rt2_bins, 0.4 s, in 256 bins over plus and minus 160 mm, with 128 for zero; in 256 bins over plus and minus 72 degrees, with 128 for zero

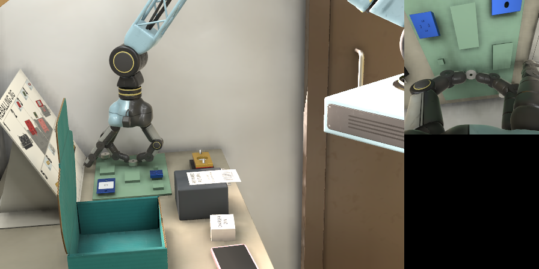R 688 383 21, 2 2 -100, 72 69 3, 18, tips 0 -23 157, 30 113 167, 0 18 160, -30 110 167. Camera -705 1350 642, 72 -62 -31, -66 -75 -3

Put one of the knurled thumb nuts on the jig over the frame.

0 128 128 135 128 128 128 231 128 128 128 128 126 129 128 128 128 128 128 128
